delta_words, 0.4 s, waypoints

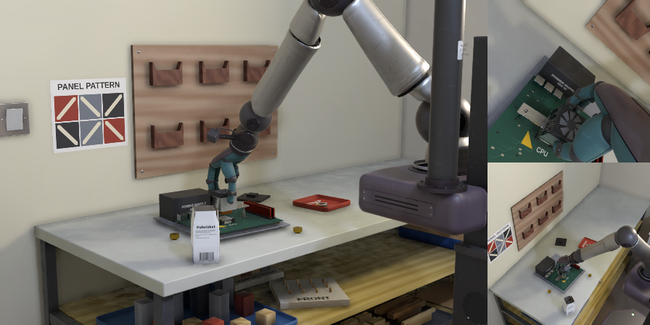R -52 359 1610, 1 100 1, -61 0 80, 42, tips 15 18 124, 23 75 125, 6 75 126, -10 43 56, -22 41 51. Base. Camera 445, 0 17 99, 100 0 0

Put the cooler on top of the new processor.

R down 12 away 1 tipaway 0 close 15t502520496i499490499m499490497r500500500l500500500 B500500500
